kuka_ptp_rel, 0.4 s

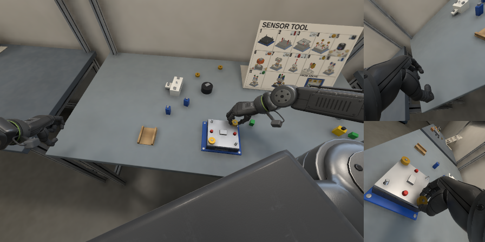R joints 90 102 -120 121 103 -34 -48, 332 -355 63, -1 0 -100, 63 77 0, 18, tips 8 26 103, 19 56 105, 2 57 106, -10 49 103, -24 51 92. L joints 106 69 -124 118 63 -38 38, 491 257 132, 0 0 -100, -92 40 0, 20, tips 14 -17 90, 14 -62 92, 5 -36 62, -8 -34 55, -18 -32 50. Torso joints 747. Base. Head -23 57. Camera 115 -26 584, 50 -21 -84, -39 -92 0

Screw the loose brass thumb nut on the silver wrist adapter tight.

R: PTP_REL {A1 -1.33, A2 1.01, A3 0.66, A4 1.92, A5 -6.44, A6 2.54, A7 9.13}
R: GRIP(3.0)
L: PTP_REL {A1 0.03, A2 0.06, A3 0.01, A4 0.11, A5 -0.08, A6 -0.06, A7 0.06}
L: GRIP(20.3)
